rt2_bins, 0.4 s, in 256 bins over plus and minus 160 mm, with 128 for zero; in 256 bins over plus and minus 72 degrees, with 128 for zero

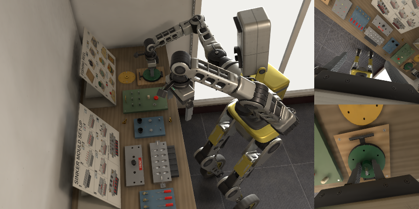R 228 -587 861, 0 0 -100, -37 -93 0, 32. L 446 40 1303, 0 0 -100, 0 -100 0, 110. Base. Camera 861 649 2166, -31 -58 -76, -86 50 -3

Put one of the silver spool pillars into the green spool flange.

0 128 128 135 128 128 128 181 128 128 128 128 128 128 0 128 128 128
